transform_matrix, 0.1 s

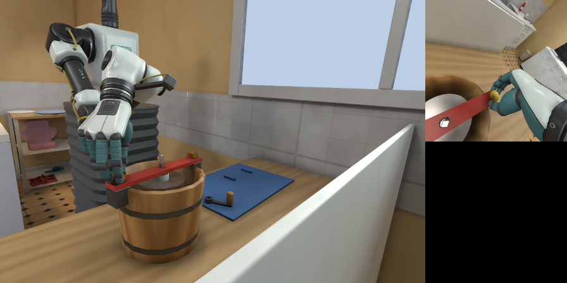R 585 -307 199, 0 1 -100, 67 -74 -1, 20, tips 14 29 125, 24 64 126, 6 64 125, -10 41 58, -21 40 53. Base. Camera 986 -513 366, -62 75 -23, 76 65 4
matrix: 0.742 0.671 0.000 0.585 0.671 -0.742 0.014 -0.307 0.009 -0.010 -1.000 0.199; gripper: 0.020; thumb: 0.014 0.029 0.125; index: 0.024 0.064 0.126; middle: 0.006 0.064 0.125; ring: -0.010 0.041 0.058; little: -0.021 0.040 0.053
base: 0.000 0.000 0.000

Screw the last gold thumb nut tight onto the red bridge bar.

matrix: 0.961 0.277 -0.003 0.586 0.277 -0.961 0.002 -0.307 -0.002 -0.003 -1.000 0.199; gripper: 0.005; thumb: 0.018 0.045 0.120; index: 0.022 0.055 0.123; middle: 0.006 0.057 0.122; ring: -0.010 0.042 0.057; little: -0.021 0.041 0.051
